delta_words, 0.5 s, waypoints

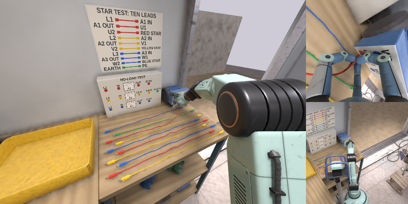R 168 391 641, -28 72 63, 65 -34 68, 6, tips 0 -13 133, 5 3 130, -12 8 133. Base. Head -24 30. Camera 1307, 0 51 86, 100 0 0

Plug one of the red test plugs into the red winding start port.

R left 2 up 2 away 5 tipaway 5 tipleft 2 close 6t500512491i492495494m515491488 B500500500 E500500
